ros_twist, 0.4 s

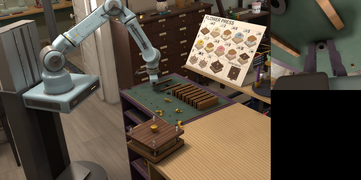R 477 305 21, 1 0 -100, 44 -90 0, 20. Base. Camera 1143 -1207 788, -42 80 -42, 90 42 -10

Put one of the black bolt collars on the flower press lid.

twist: {linear: {x: 0.001, y: -0.001, z: 0.024}, angular: {x: 0.00, y: 0.00, z: 0.00}}
gripper: {position: 0.000}
cmd_vel: {linear: {x: 0.000, y: 0.000}, angular: {z: 0.000}}
